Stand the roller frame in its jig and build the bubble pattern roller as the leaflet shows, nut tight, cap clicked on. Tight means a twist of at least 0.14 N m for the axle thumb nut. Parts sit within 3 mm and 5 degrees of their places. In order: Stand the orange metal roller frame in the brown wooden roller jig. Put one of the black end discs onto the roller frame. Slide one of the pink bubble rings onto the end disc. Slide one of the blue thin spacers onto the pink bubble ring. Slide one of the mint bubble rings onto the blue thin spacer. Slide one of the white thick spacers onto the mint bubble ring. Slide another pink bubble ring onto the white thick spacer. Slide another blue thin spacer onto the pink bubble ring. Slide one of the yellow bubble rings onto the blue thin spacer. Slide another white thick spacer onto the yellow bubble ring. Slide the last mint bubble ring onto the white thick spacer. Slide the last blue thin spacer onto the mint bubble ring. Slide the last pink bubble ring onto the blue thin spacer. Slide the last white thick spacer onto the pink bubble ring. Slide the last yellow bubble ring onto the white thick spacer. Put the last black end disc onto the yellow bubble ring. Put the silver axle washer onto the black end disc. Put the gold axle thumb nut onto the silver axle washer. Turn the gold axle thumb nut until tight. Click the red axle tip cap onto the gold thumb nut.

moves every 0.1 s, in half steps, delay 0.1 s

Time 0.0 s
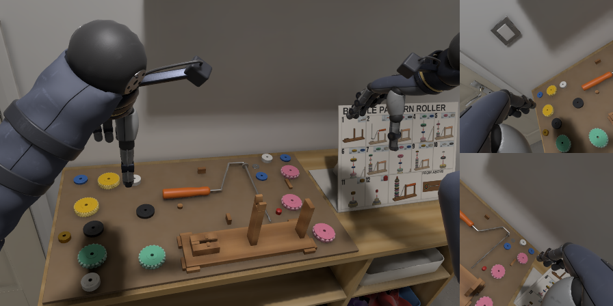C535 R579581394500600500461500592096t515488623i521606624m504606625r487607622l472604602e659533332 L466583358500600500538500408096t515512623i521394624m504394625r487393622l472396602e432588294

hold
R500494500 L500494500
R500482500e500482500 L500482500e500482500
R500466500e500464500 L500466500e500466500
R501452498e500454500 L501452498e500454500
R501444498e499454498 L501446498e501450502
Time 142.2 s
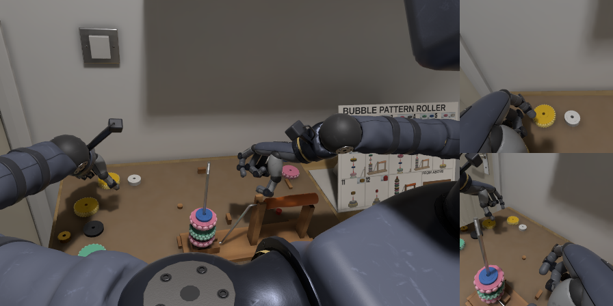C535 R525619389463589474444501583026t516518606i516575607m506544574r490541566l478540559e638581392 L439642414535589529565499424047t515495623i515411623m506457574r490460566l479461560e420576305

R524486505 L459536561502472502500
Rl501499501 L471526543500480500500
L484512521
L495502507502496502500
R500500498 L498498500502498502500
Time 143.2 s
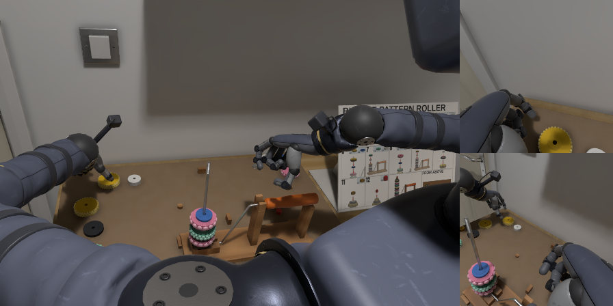C535 R531615390462589475444500583026t516518606i516575607m506544574r490540566l479539560e645578389 L430652428528589536579500439047t515495623i515411623m506457574r490460566l479461560e428584319

L516546520e524520525
L512536513
L507522507
L504510503
hold
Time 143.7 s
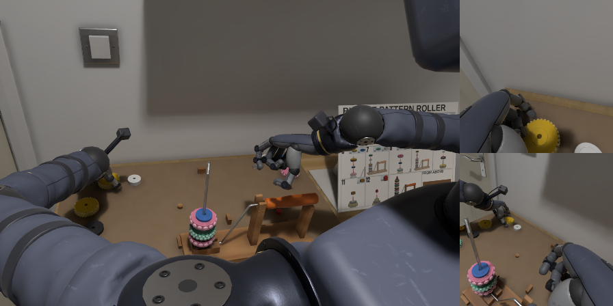C535 R531615390462589475444500583026t516518606i516575607m506544574r490540566l479539560e645578389 L433662432528589536579500439047t515495623i515411623m506457574r490460566l479461560e433589325

L500500500
hold
L500502500t500498498i500503495
L503508505t500495493i500505493
L505516507i500504492
Lt500495491i500504492
Lt500494492i500504493
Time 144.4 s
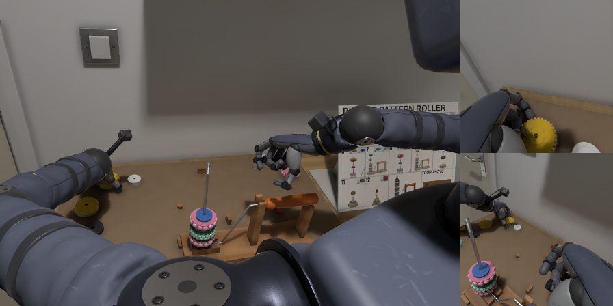C535 R531615390462589475444500583026t516518606i516575607m506544574r490540566l479539560e645578389 L434664433528589536579500439040t516492617i515417616m506457574r490460566l479461560e434590327

L500504500t500494492i501505494
L500498500t499497501i500503501
L500480500t499493503i501510502m501500497r500500497l500500498
L500462500t500487502i502515500
L505440495500504500500t501484499i502516497m500500497r500500497l501500497
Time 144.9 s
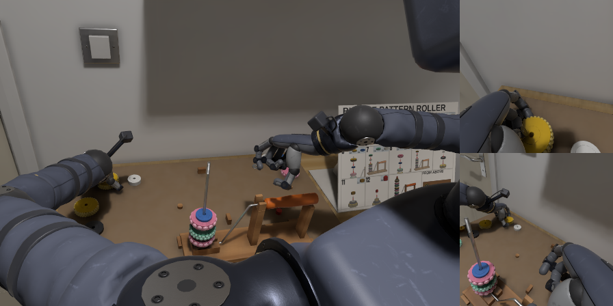C535 R531615390462589474444500583026t516518606i516575607m506544574r490540566l479539560e645578389 L434663433528589536579500439035t515488612i515419612m506457574r490460565l479461559e434590326

L515428487500510500500t502484496i502515495m500500497r500500497e472456476
L529422469500520500500m500500497r500500497l501500497e464450464
L546428454500528500500t502484497m500500497r500500497
L554432445500534500500m500500497r500500497l500500498
L558434442498536498500m500500497l500500498
